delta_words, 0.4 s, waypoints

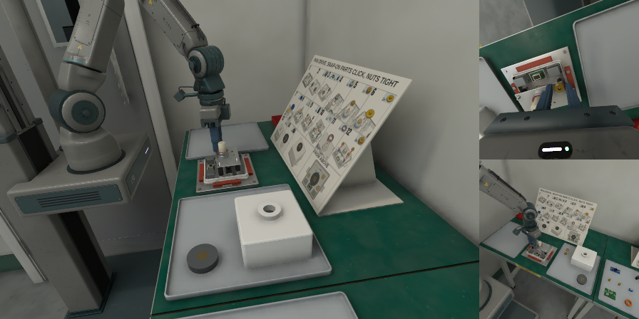R -89 304 678, 0 100 -1, 10 1 99, 26. Base. Camera 376, -4 47 88, 100 9 0

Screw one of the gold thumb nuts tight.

R left 1 down 1 ccw 51
